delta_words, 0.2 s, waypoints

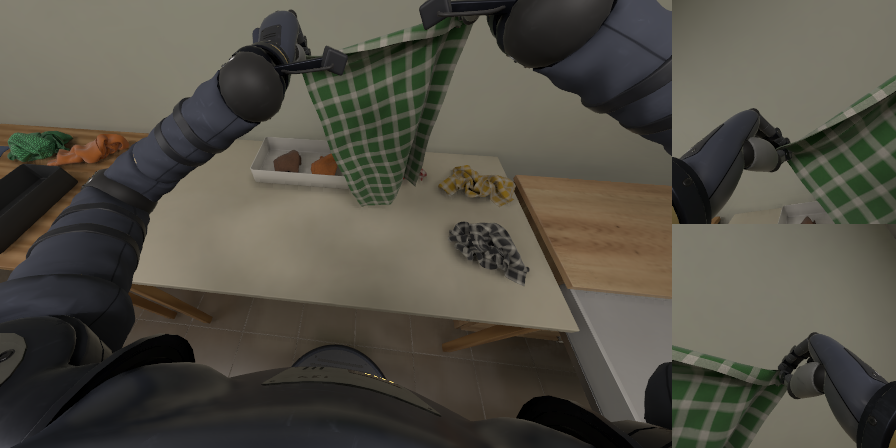R 202 100 491, 6 62 78, 5 -78 62, 0, tips 12 48 120, 17 61 125, 4 59 125, -13 53 121, -27 55 109. L -60 173 506, 21 63 74, 13 73 -67, 0, tips 13 -43 124, 21 -50 126, 4 -49 126, -13 -47 122, -28 -49 110. Base. Head 8 55. Camera 1466, 0 82 57, 100 0 0

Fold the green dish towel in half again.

R right 3 down 1 away 3 tipaway 0t508525485i503478491m501489495r500500500l500500500 L left 4 up 22 away 8 tipaway 1 cw 1 tipleft 5t508462478i497523488m501514492r500500500l500500500 B500500500
